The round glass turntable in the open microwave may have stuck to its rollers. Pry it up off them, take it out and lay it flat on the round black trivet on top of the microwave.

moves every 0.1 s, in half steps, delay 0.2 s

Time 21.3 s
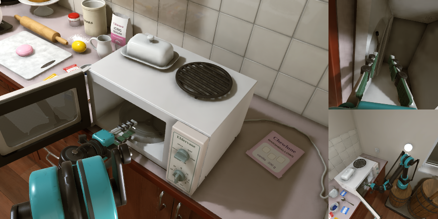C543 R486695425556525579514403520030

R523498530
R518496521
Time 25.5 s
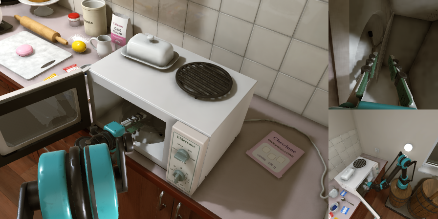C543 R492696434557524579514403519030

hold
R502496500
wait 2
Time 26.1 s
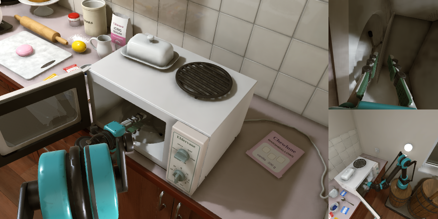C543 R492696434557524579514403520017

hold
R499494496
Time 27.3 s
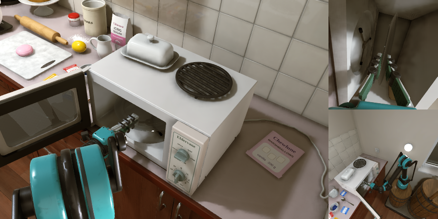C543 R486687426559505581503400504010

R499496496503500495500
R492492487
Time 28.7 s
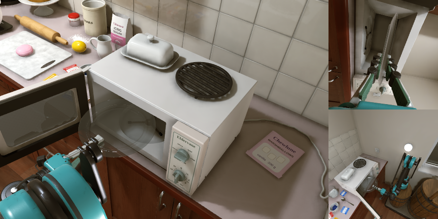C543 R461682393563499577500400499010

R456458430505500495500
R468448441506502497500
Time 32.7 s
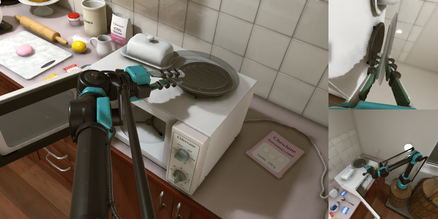C543 R519637421582521552518402511010

R500518498497500505500
R500516498497500507500
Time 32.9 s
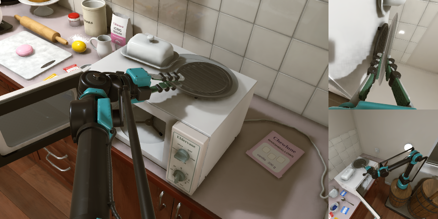C543 R519639421582523552519403512010

R500510498
R500506500497500505500
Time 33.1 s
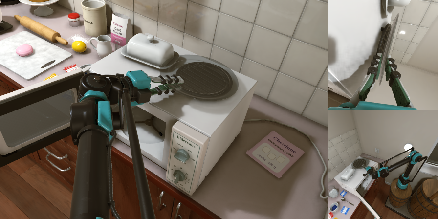C543 R518641420582524552520403513010

R500504500
hold
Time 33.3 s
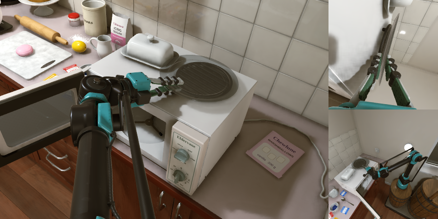C543 R518642420582523552519403512010

hold
hold
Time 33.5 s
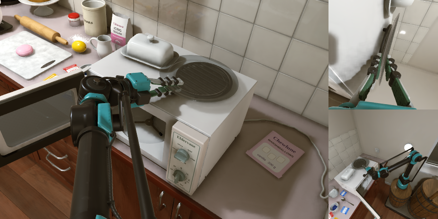C543 R518642420582523552519403512010

R502502500495500509510
R502502500495500509509
hold
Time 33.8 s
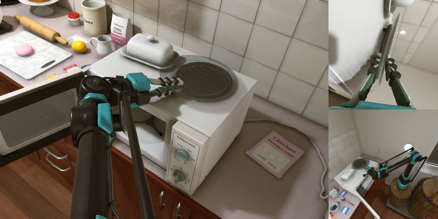C543 R518642420582523552520403513010

hold
hold
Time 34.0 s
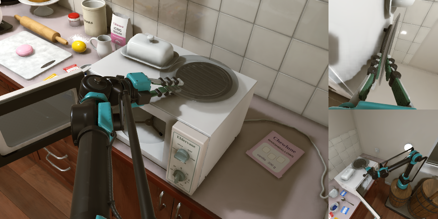C543 R518643421582524552521403513010

hold
R497496494
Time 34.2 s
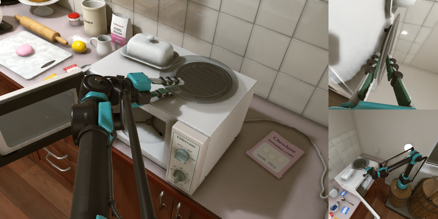C543 R519643421582526552522403514020

R490496491
R480496487
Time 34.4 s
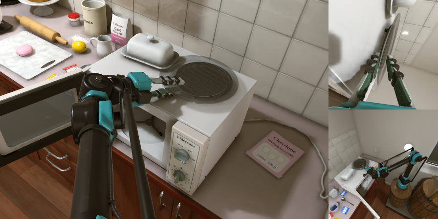C543 R519643421581527552523404514019

R470496481
R463496474
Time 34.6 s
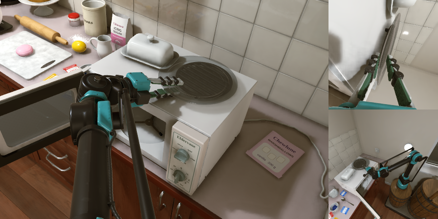C543 R516643419581527551523404515019

R456496471
R455494471
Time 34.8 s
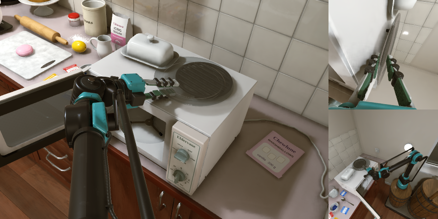C543 R514643417581527551523404514019

R459494473
R470496479
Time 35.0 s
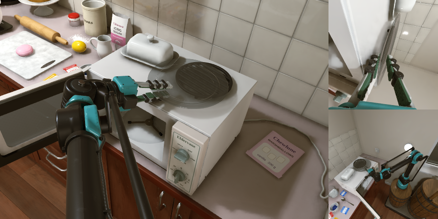C543 R508643414581527552523404514019

hold
hold
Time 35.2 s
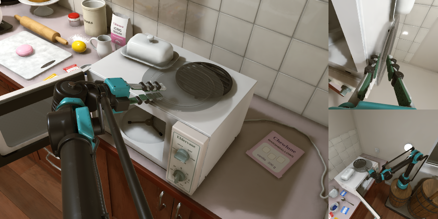C543 R504643411581527552523404514019

hold
R500496498
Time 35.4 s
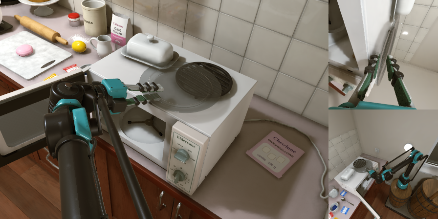C543 R503643411581527552523404514019

R500496498500500500480
hold
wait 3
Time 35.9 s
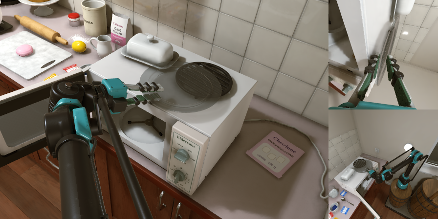C543 R503643411581527551523404515019

hold
hold
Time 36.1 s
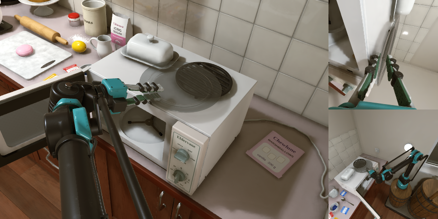C543 R503643411581527551523404515014

hold
R500494498502500498500
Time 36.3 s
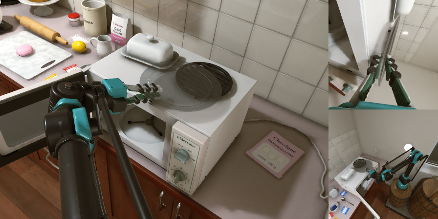C543 R503642411581527552523404514011

R500486498505500491500
R502478498508500486500
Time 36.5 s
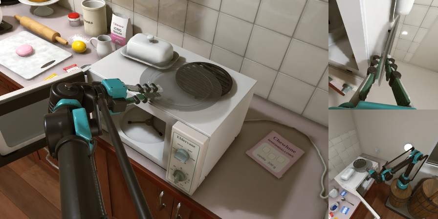C543 R503642411582526552522403514010

R506468499511500482500
R515466504513500482500
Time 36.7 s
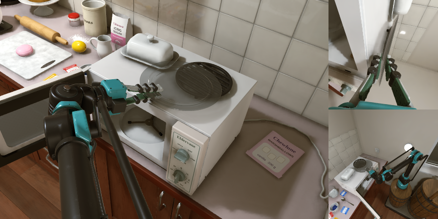C543 R503641411582523552519403513010

R524464510513500482500
R533468517508500486500
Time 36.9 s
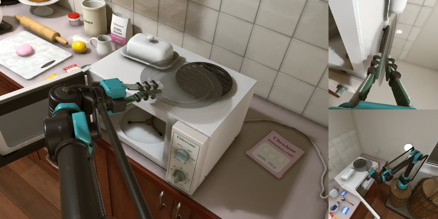C543 R504638411583516553514401509010

R541472525505500491500
R544476531
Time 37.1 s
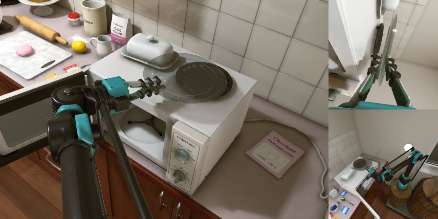C543 R507635412584509554508400505010

R542484533502502498500
R536488530500502500500
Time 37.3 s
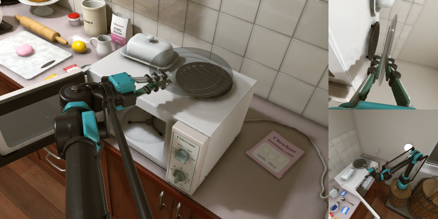C543 R511632415584506554505400504010

R524492522498500502500
R514494512498500502500
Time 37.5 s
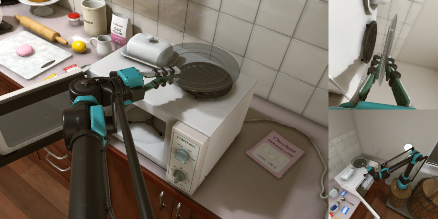C543 R517631420584507553506400504010

hold
hold
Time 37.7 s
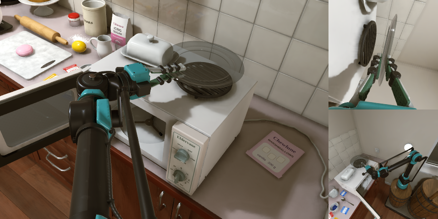C543 R519630422584509553508400505010

hold
R504498501498500502500
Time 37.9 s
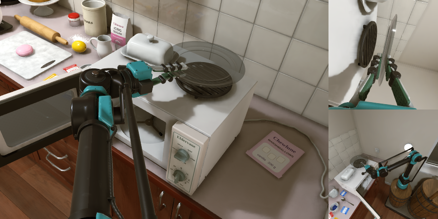C543 R520630423584511553509401506010

R509502505494500511500
R511504504492500514500
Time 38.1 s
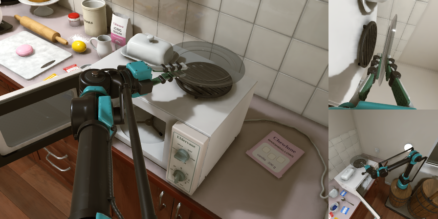C543 R520631423584511553509401506010

R509504505492500514500
R507502503492500512500
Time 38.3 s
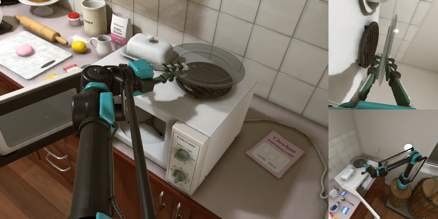C543 R521631424583517552514401509010

R504500501495500507500
R502500500498500502500
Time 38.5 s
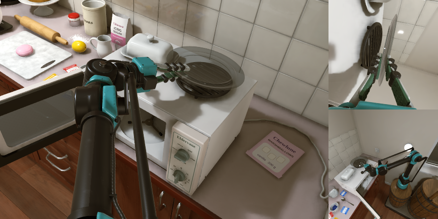C543 R522632424582525552521403513010

R500500498498500502528
R500500498
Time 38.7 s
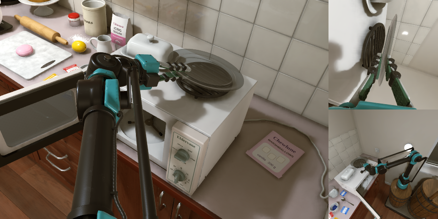C543 R523633425581530551526405516010

R500498498
hold
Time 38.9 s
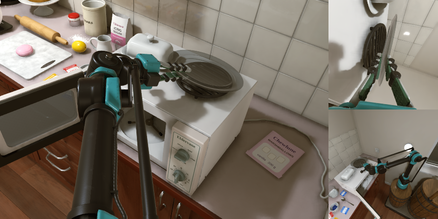C543 R523633425580533551527405518010

hold
hold
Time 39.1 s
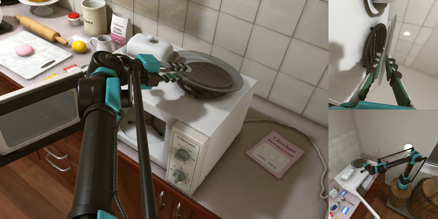C543 R523634425580532551527405517018

hold
R500498498493500509500
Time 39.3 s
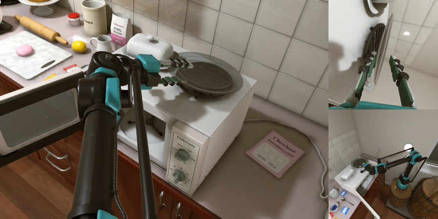C543 R523634425580532551527405517038

R500500498487500520500
R502500498486500525500
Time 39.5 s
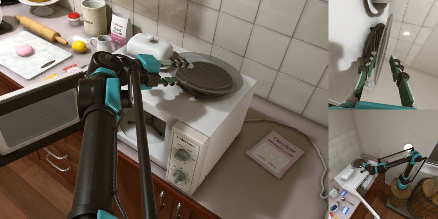C543 R523634425580532551527405517038

R502500498484500525500
R500502498484500525500
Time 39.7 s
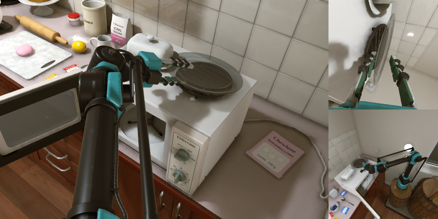C543 R523634425576543548536410523038

R497502496488500522500
R491500493492500514500
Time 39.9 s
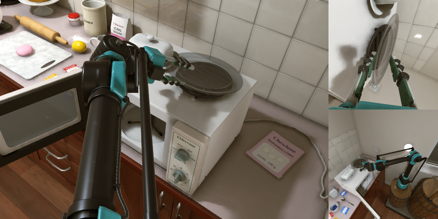C543 R523634425573550546542414527038

R486500490
R486506490
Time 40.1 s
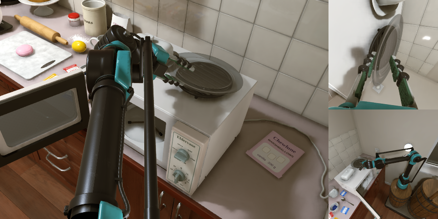C543 R523635425568559543550419532038

R488512490
R488514490
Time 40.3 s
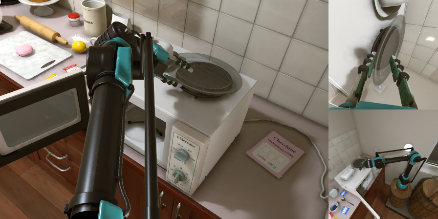C543 R522636424567561542551421533038

R490514491
R495508495
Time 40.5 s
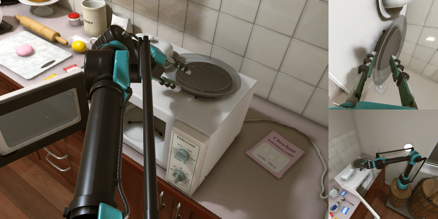C543 R521637423567561543551420533038

hold
hold
